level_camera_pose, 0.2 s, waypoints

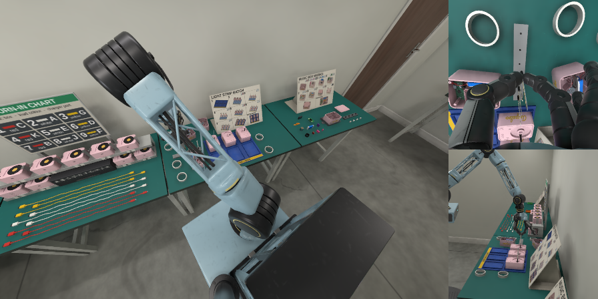R -288 807 638, -5 99 10, -38 -11 92, 0, tips 0 -12 176, 30 107 170, 0 7 178, -30 107 170. Camera 1699, 0 80 60, 100 0 0
R428702409495599510462489592000t500500500i500500500m500500500r500500500

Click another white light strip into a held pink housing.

R429693410495599510461489591000t500509497i500492505m500486494r500492505
